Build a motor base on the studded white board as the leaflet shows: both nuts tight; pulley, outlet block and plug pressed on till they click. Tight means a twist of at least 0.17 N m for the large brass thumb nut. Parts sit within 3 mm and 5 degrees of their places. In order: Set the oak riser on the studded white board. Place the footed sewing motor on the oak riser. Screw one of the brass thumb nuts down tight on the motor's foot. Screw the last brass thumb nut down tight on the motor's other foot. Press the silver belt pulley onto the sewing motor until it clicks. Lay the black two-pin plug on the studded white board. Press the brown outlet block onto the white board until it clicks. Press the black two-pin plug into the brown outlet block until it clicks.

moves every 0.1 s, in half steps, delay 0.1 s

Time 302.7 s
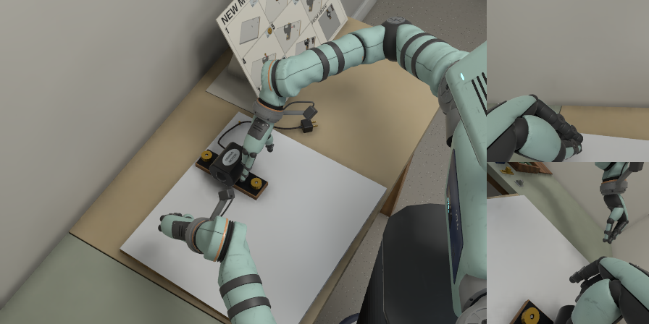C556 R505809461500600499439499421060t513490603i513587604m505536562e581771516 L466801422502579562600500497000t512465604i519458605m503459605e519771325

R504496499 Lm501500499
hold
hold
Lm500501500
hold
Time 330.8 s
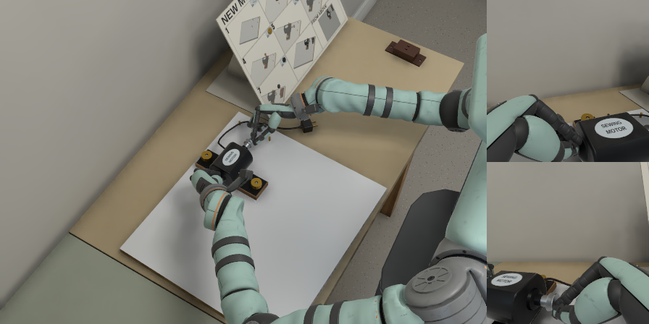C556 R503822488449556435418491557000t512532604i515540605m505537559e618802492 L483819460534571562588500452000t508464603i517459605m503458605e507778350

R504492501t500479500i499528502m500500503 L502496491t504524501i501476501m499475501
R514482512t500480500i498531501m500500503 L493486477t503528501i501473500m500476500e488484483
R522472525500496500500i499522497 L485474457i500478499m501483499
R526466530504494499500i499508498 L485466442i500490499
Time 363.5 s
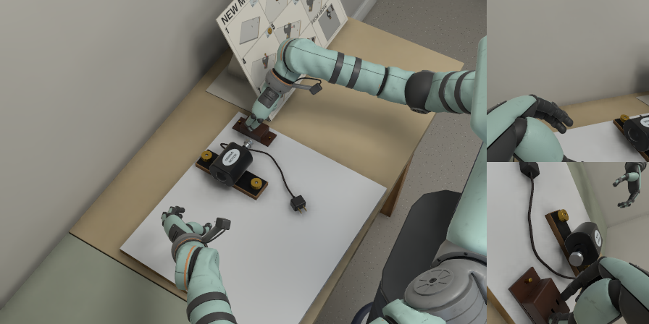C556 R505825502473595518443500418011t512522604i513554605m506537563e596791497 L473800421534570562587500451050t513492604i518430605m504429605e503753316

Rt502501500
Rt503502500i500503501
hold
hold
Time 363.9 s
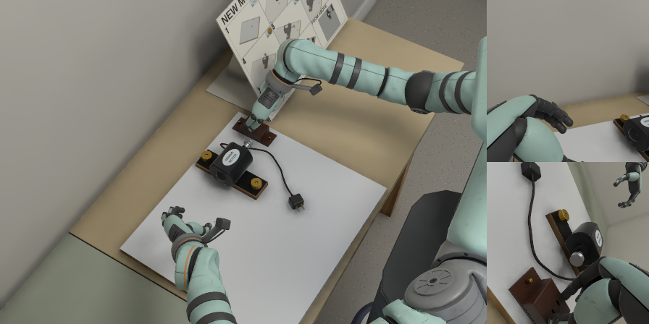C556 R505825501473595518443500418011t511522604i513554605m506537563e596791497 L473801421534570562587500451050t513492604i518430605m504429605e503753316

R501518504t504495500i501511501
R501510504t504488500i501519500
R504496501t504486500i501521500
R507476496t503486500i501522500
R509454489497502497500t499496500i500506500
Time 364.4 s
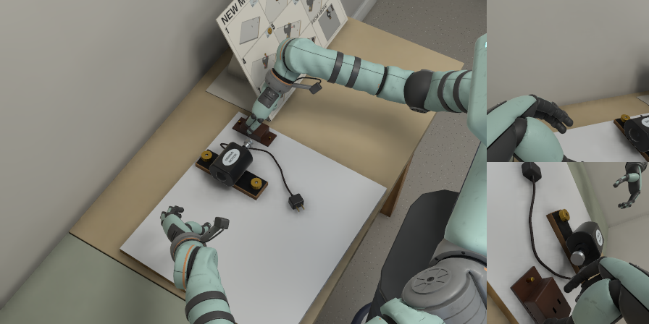C556 R505824502474595518444500417033t515510604i514574605m506537563e597791498 L472801422535570562587500451050t513492604i518430605m504429605e503753315

R515442481493504492500t498501500i499495500
R517442474490506486500i499492501
R516448470487510483500
R514458469484512480500
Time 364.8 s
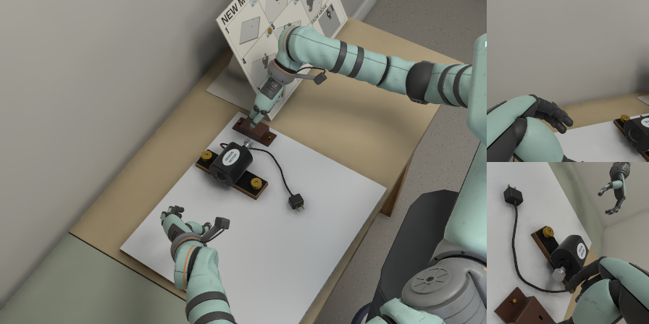C556 R508812496484598512439500421029t513511604i513568605m506537563e597787502 L473801421534570562587500451050t513492604i518430605m504429605e504753315

R512464465480512477500
R514470462479514477500
R514474462479514477500e485490500
R514480464479514477500
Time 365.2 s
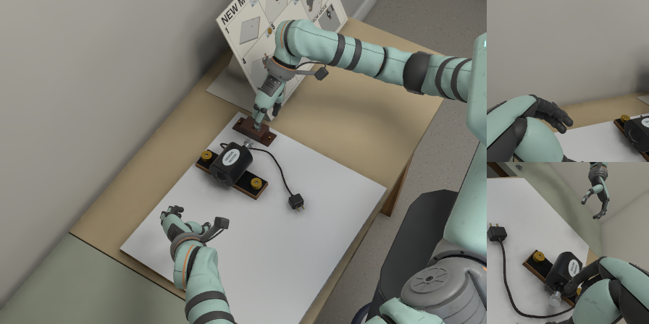C556 R511806488502600498431500427029t513511604i513568605m506537563e594783503 L473801421535570562587500451050t513492604i518430605m504429605e504753315

R514488464477514478500
R514496462475514480500
R516502464475514480500
R516508464475514480500
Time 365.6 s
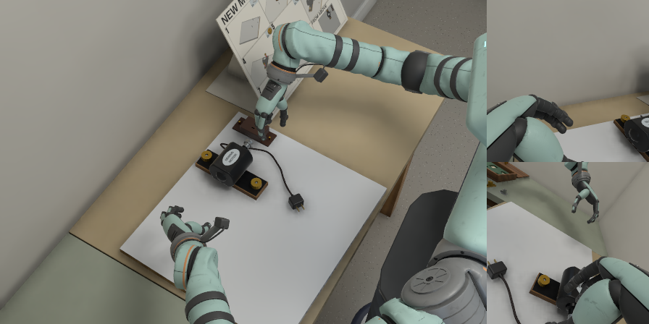C556 R515805479517596480424500435029t513511604i513568605m506537563e594783503 L473801421535570562587500451050t513492604i518430605m504429605e504753315

R514516464475514480500
R514524464476514482500
R516530464474514483500
R516534464474514483500
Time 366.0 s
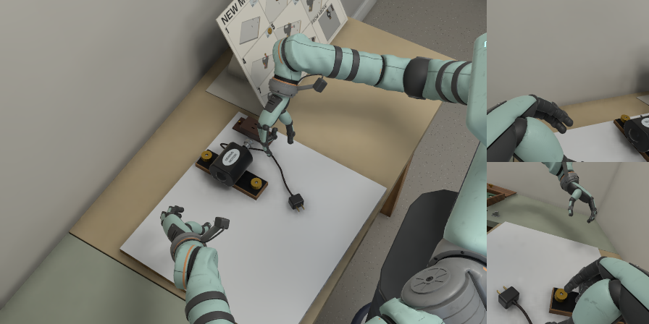C556 R518810471527587459417500444029t513511604i513568605m506537563e596787501 L473801421535570562587500451050t513492604i518430605m504429605e504753315

R517538466475514485500
R516536468477512486500
R513530473480510489500
R509522481486508494500
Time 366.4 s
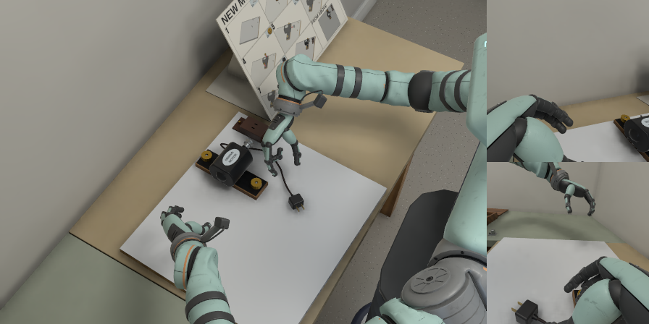C556 R521818463532575442412500452029t513511604i513568605m506537563e599793496 L473801421535570562587500451050t513492604i518430605m504429605e504753315

R507514489491506497500
R505506494495502497500
hold
R502498499
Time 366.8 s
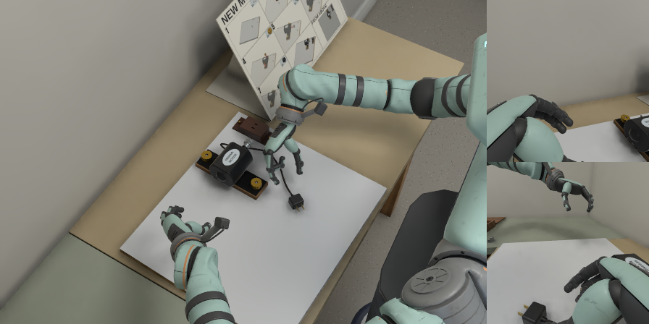C556 R522820461532572438411500454029t513511604i513568605m506537563e600795495 L473801421534570562587500451050t513492604i518430605m504429605e504753315

hold
R504498499
R505502496500502500500
R508508491
R510516484e505514482
R511520480
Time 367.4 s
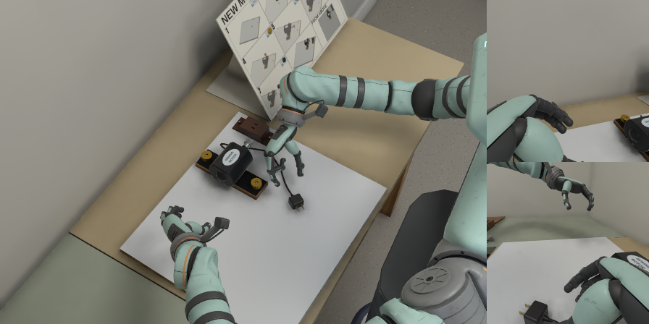C556 R523822460531572438411500455029t513511604i513568605m506537563e602797493 L473801421535570562587500451050t513492604i518430605m504429605e504753315

R512524478500502500500
R514526477
R513522479
R511516482
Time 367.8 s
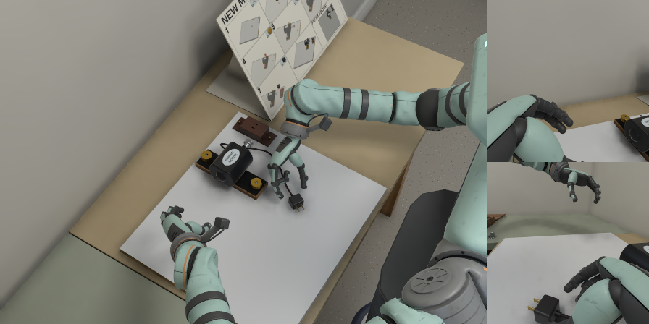C556 R525828455531572437410500456029t513511604i513568605m506537563e605800489 L473801421535570562587500451050t513492604i518430605m504429605e504753315

R509512487
R506506492
R503502497
hold
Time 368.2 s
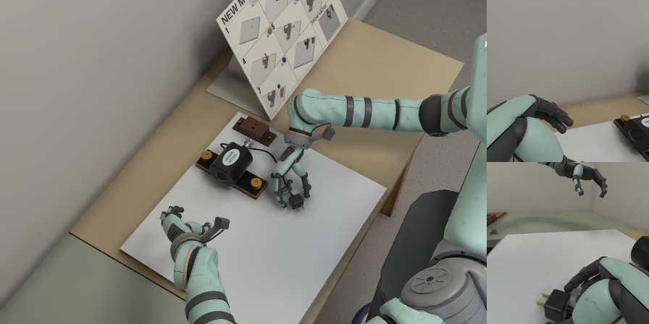C556 R526831453531572438410500456029t513511604i513568605m506537563e606801488 L473801421535570562587500451050t513492604i518430605m504429605e504753315

hold
hold
Rt500504500i500495500
hold
Rt500504500i500495500
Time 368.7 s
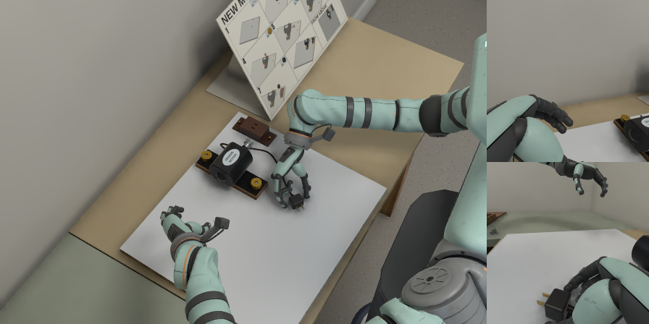C556 R526831453531572438410500456025t513513604i513564606m506537563e606801488 L473801421535570562587500451050t513492604i518430605m504429605e504753315

Rt500504500i500494500
Ri500494500
Rt500504500i500494500
Rt499504500i500494500
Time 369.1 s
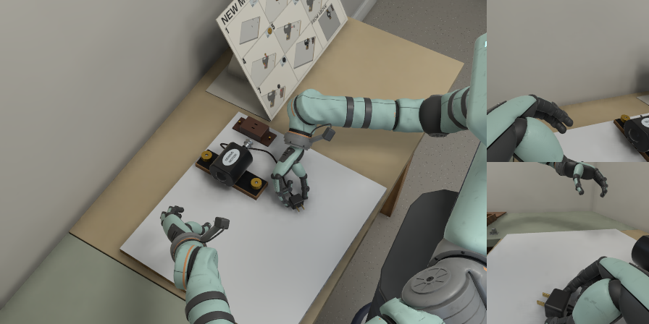C556 R526831453531572438410500456017t513517604i513558606m506537563e606801488 L473801421535570562587500451050t513492604i518430605m504429605e504753315

Rt499504500i500494500
Rt500502500i500496499
Rt500508498i501491497m500500498
Rt501514497i502485495m500500497
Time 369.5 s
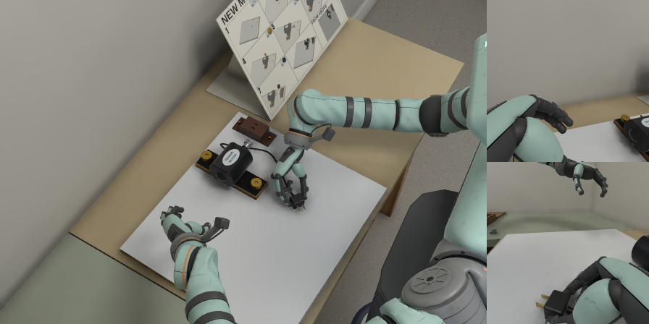C556 R526831453531572438410500456015t513518604i513555605m506537562e606801488 L473801421535570562587500451050t513492604i518430605m504429605e504753315

Rt502516496i503485495
Rt502517496i503484495m500500497
hold
Rt501517496m500500497
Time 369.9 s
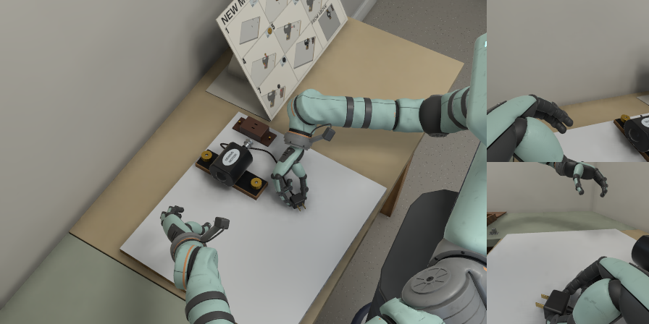C556 R526831453531572438410500456014t513519604i514554605m506537558e606801488 L473801421535570562587500451050t513492604i518430605m504429605e504753315

hold
hold
R502490499t502517496m500500498
R502482499
R501474504502500501500
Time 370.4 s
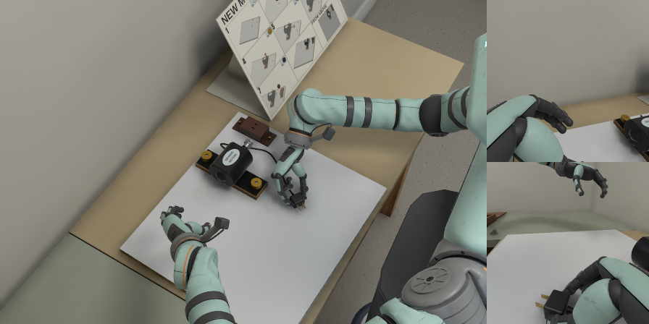C556 R526829453531572438410500456014t513519604i514554606m506537555e606801489 L473801421535570562587500451050t513492604i518430605m504429605e504753315

R500466506507498502500i502483494m500500498
R495462512512496505500
R493462519516494510500
R491464526523490514500
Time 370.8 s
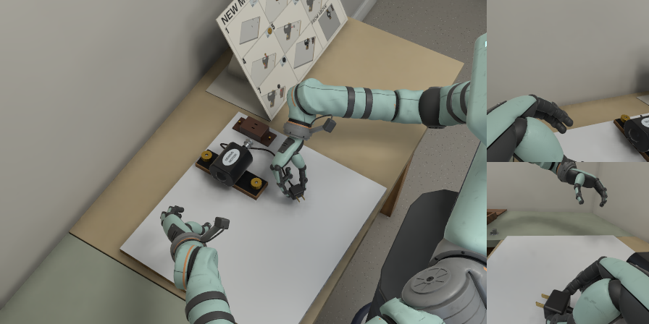C556 R525822456529578445412500453014t513519604i513554605m506537554e604798493 L473801421535570562587500451050t513492604i518430605m504429605e504753315

R488466531527488515500
R487468533528488517500e482480516
R488472535529488519500
R487472533531488520500
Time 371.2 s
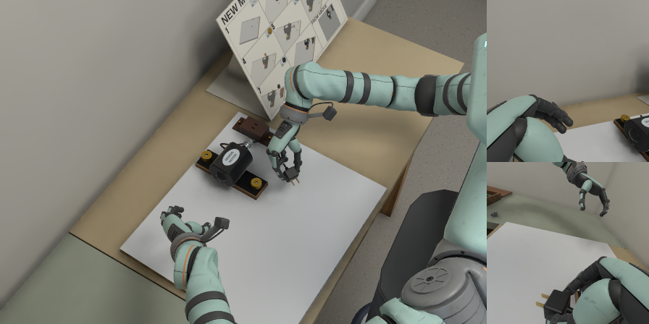C556 R522817462524590463416500446014t513519604i513554605m506537553e602794496 L473801421535570562587500451050t513492604i518430605m504429605e504753315

R487470533529490520500
R488472535529490520500
R488472535529488520500
R487472533528488523500
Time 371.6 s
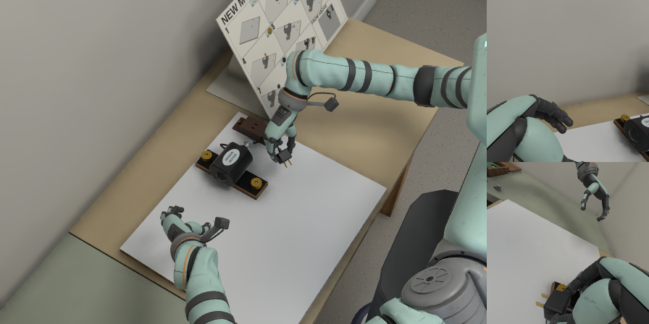C556 R518811472509599488421500438014t513519604i513554605m506537553e599790501 L473801421535570562587500451050t513492604i518430605m504429605e504753315

R488474535528488523500
R489474534528488523500e499498502
R489474533526488524500
R489474533526488524500
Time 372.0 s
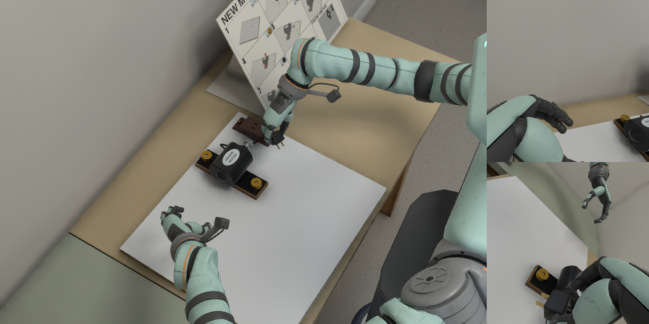C556 R514806480491599509427500431014t513519604i513554605m506537553e600789502 L473801421535570562587500451050t513492604i518430605m504429605e504753315

R489474534526488524500
R490474536525488526500
R490474536523488527500
R489474534523490527500
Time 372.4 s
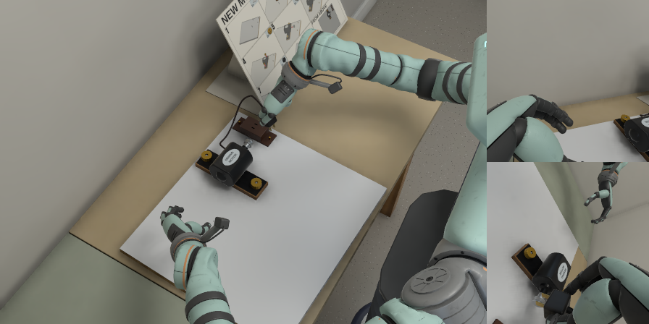C556 R510801489471592525434500425014t513519604i513554605m506537553e602789503 L473801421535570562587500451050t513492604i518430605m504429605e504753315

R488476535523490527500
R489478534523488527500
R489482534523488527500e514514490
R490492530518490524500
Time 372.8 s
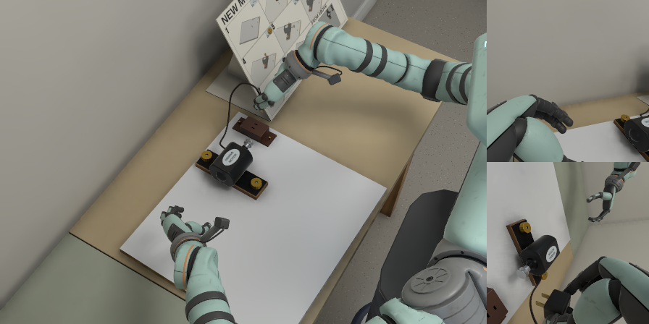C556 R507796496453581535440500420014t513519604i513554605m506537553e605790503 L473801421535570562587500451050t513492604i518430605m504429605e504753315

R494508523515494521500
R496526516510496514500
R499542511507496508500
R499556504
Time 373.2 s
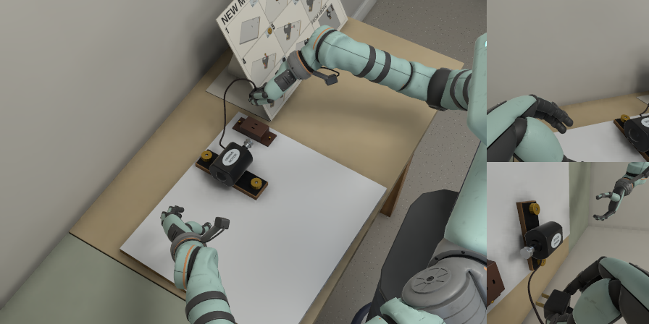C556 R505801501441570540444500417014t514519604i513554605m506537553e609795499 L473801421535570562587500451050t513492604i518430605m504429605e504753315

R502564499
R504560499e509524474
R504548499
R502534499
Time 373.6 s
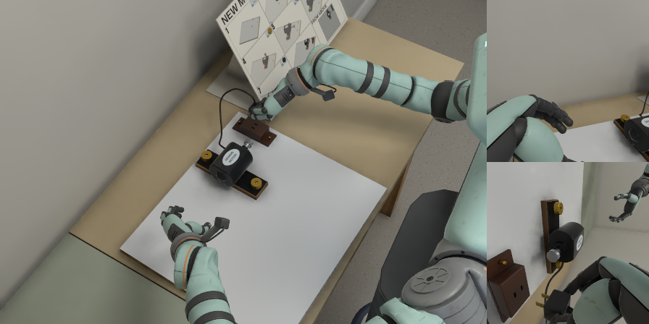C556 R505815501440570540445500417014t514519604i513554605m506537553e612799495 L473801421535570562587500451050t513492604i518430605m504429605e504753315

R502522499
R502510499
hold
hold
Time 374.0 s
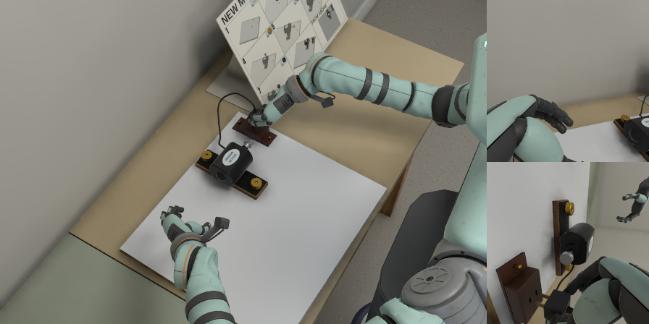C556 R505818501440570540444500417014t514519604i513554605m506537553e612800494 L473801421534570562587500451050t513492604i518430605m504429605e504753315

R501502498501500504500
R501508498504498505500
R501504498504498505500
R502498499
